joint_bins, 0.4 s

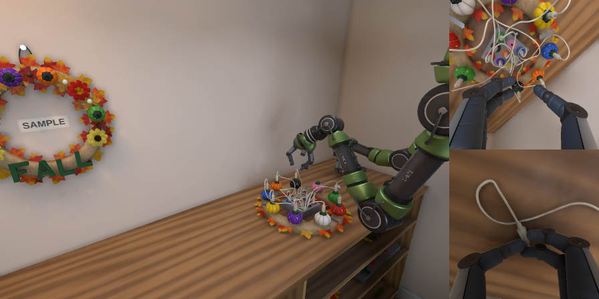R joints 9 31 66 -37 -77 -116, 670 -384 11, 1 -3 -100, -33 94 -3, 0, tips 0 -8 128, 12 12 133, -12 0 127. L joints -12 14 129 -25 -92 -145, 567 164 231, 31 -9 -95, 82 53 22, 30, tips 0 24 145, 12 -23 147, -12 -23 146. Torso joints 614. Base. Camera -62 972 630, 79 -53 -31, -56 -83 -3

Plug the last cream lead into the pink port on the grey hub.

128 127 127 126 130 129 0 128 128 128 128 128 128 128 128 128 128 128 128 128 128 128 61 128 128 128 128 128 128 128 128 128 128 128 128 128
